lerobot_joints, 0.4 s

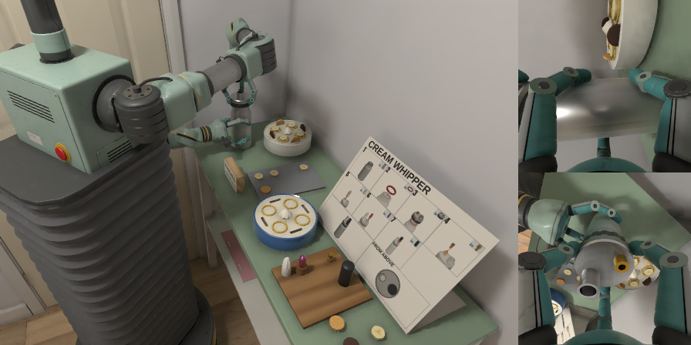R joints 95 13 -100 65 -114 101 -128, 605 -77 204, 1 0 -100, 85 -53 1, 70, tips 0 -43 146, 38 21 146, -37 22 146. L joints 21 3 -47 84 -32 -24 92, 599 -99 89, 87 -49 -10, -32 -40 -86, 78, tips 0 44 146, 31 -11 144, -55 -34 146. Torso joints 468. Base. Camera -393 -762 813, 67 40 -62, 52 -85 1
{"right_j1.pos": 94.6, "right_j2.pos": 13.4, "right_j3.pos": -99.7, "right_j4.pos": 65.3, "right_j5.pos": -114.0, "right_j6.pos": 100.9, "right_j7.pos": -128.0, "right_grip.pos": 49, "right_thumb_x.pos": 0.0, "right_thumb_y.pos": -43.5, "right_thumb_z.pos": 145.8, "right_index_x.pos": 37.5, "right_index_y.pos": 21.3, "right_index_z.pos": 145.9, "right_middle_x.pos": -36.9, "right_middle_y.pos": 21.8, "right_middle_z.pos": 145.9, "left_j1.pos": 21.2, "left_j2.pos": 3.1, "left_j3.pos": -47.1, "left_j4.pos": 84.3, "left_j5.pos": -31.8, "left_j6.pos": -24.4, "left_j7.pos": 91.8, "left_grip.pos": 55, "left_thumb_x.pos": 0.0, "left_thumb_y.pos": 44.1, "left_thumb_z.pos": 145.8, "left_index_x.pos": 30.7, "left_index_y.pos": -10.5, "left_index_z.pos": 144.3, "left_middle_x.pos": -54.7, "left_middle_y.pos": -34.3, "left_middle_z.pos": 146.1, "t1.pos": 468.5, "forward.pos": 0.0, "left.pos": 0.0, "turn_left.pos": 0.0}

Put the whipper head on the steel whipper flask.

{"right_j1.pos": 91.7, "right_j2.pos": 13.4, "right_j3.pos": -94.4, "right_j4.pos": 64.7, "right_j5.pos": -120.5, "right_j6.pos": 105.6, "right_j7.pos": -83.1, "right_grip.pos": 41, "right_thumb_x.pos": 0.0, "right_thumb_y.pos": -41.5, "right_thumb_z.pos": 146.0, "right_index_x.pos": 33.7, "right_index_y.pos": 19.0, "right_index_z.pos": 146.0, "right_middle_x.pos": -33.2, "right_middle_y.pos": 19.4, "right_middle_z.pos": 145.5, "left_j1.pos": 20.7, "left_j2.pos": 3.0, "left_j3.pos": -46.5, "left_j4.pos": 84.0, "left_j5.pos": -33.1, "left_j6.pos": -23.5, "left_j7.pos": 92.1, "left_grip.pos": 45, "left_thumb_x.pos": 0.0, "left_thumb_y.pos": 25.9, "left_thumb_z.pos": 141.9, "left_index_x.pos": 1.7, "left_index_y.pos": -11.4, "left_index_z.pos": 133.3, "left_middle_x.pos": -12.7, "left_middle_y.pos": -5.2, "left_middle_z.pos": 138.1, "t1.pos": 469.3, "forward.pos": 0.1, "left.pos": 0.1, "turn_left.pos": 0.0}
